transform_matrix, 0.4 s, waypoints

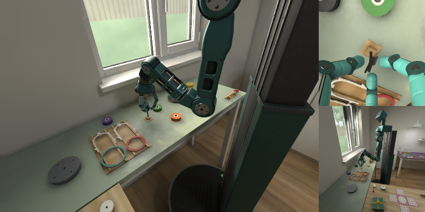R 378 -42 76, 1 5 -100, -85 53 2, 26, tips 0 -22 152, 18 10 152, -18 10 152. Base. Camera 68 514 481, 33 -78 -53, -93 -35 -8
matrix: -0.529 -0.848 0.007 0.378 -0.847 0.529 0.048 -0.042 -0.045 0.019 -0.999 0.076; gripper: 0.026; thumb: 0.000 -0.022 0.152; index: 0.018 0.010 0.152; middle: -0.018 0.010 0.152
base: 0.000 0.000 0.000

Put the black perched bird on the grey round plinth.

matrix: -0.530 -0.848 0.010 0.378 -0.847 0.530 0.047 -0.042 -0.045 0.016 -0.999 0.068; gripper: 0.027; index: 0.019 0.011 0.152; middle: -0.019 0.011 0.152
